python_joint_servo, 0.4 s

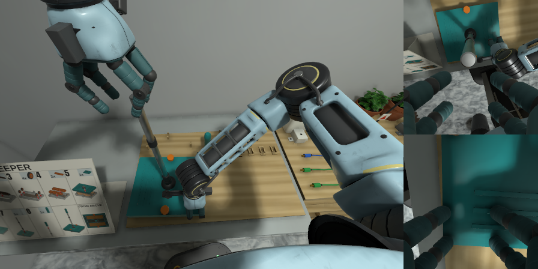R joints 90 17 -126 119 -109 59 -64, 295 -41 80, 0 1 -100, 99 -17 0, 40, tips 19 -28 131, 19 28 131, -19 28 131, -19 -28 131. L joints 127 25 -87 98 -54 103 -36, 366 49 501, 0 0 -100, -40 -92 0, 39, tips 18 27 131, 19 -28 131, -19 -28 131, -19 28 131. Torso joints 793. Base. Camera 126 -19 686, 59 -16 -79, -26 -97 0
right.servo_j([1.572, 0.305, -2.194, 2.068, -1.908, 1.028, -1.115])
right.gripper.move(0.040)
right.move_thumb(0.019, -0.028, 0.131)
right.move_index(0.019, 0.028, 0.131)
right.move_middle(-0.019, 0.028, 0.131)
right.move_ring(-0.019, -0.028, 0.131)
left.servo_j([2.209, 0.443, -1.513, 1.705, -0.943, 1.803, -0.626])
left.gripper.move(0.039)
left.move_thumb(0.018, 0.027, 0.131)
left.move_index(0.019, -0.028, 0.131)
left.move_middle(-0.019, -0.028, 0.131)
left.move_ring(-0.019, 0.028, 0.131)
torso.move(0.793)
base.move(0.000, 0.000, 0.000)

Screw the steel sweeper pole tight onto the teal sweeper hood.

right.servo_j([1.585, 0.331, -2.188, 2.024, -1.862, 1.016, -1.200])
right.gripper.move(0.041)
right.move_index(0.019, 0.028, 0.132)
right.move_middle(-0.019, 0.028, 0.130)
left.servo_j([2.197, 0.421, -1.521, 1.655, -0.963, 1.810, -0.657])
left.gripper.move(0.038)
left.move_thumb(0.019, 0.027, 0.131)
left.move_index(0.019, -0.027, 0.131)
left.move_ring(-0.019, 0.027, 0.131)
